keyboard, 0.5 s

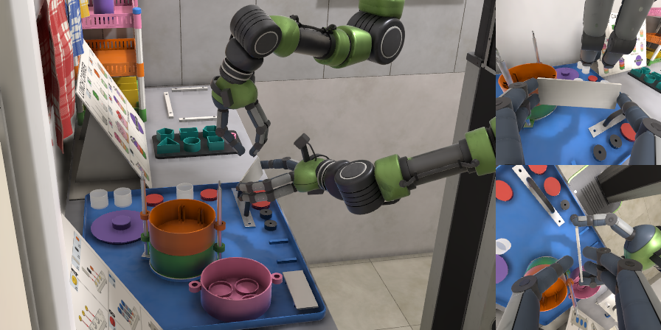R 9 549 1168, 24 97 -8, 91 -25 -31, 13, tips 0 -16 145, 12 14 147, -12 14 147. L 28 606 1145, -91 26 31, 32 0 95, 106, tips 0 62 146, 12 -61 147, -12 -60 147. Base. Camera 761, 1 45 89, 100 -2 0

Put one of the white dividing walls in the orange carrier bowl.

R> a1 w1 x1 L> w2 x15
